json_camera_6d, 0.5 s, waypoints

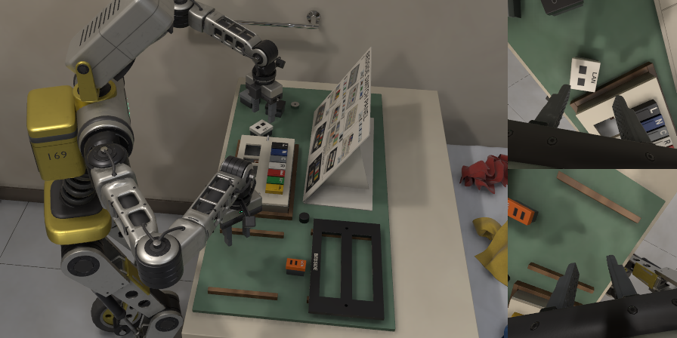R -40 161 1578, -1 74 67, -83 37 -42, 40. L 29 -168 1967, 0 74 67, 66 50 -56, 60. Base. Camera 1311, 1 -74 -67
{"right": {"position": [-0.040, 0.161, 1.578], "rotation": [0.554, 0.562, -0.614, -0.832, 0.366, -0.416], "gripper": 0.040}, "left": {"position": [0.029, -0.168, 1.967], "rotation": [0.750, -0.442, 0.492, 0.661, 0.505, -0.555], "gripper": 0.060}, "base": [0.000, 0.000, 0.000]}

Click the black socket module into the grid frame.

{"right": {"position": [-0.040, 0.162, 1.578], "rotation": [0.554, 0.562, -0.614, -0.832, 0.366, -0.416], "gripper": 0.040}, "left": {"position": [0.026, -0.157, 1.999], "rotation": [0.711, -0.469, 0.524, 0.703, 0.481, -0.523], "gripper": 0.060}, "base": [0.000, 0.000, 0.000]}
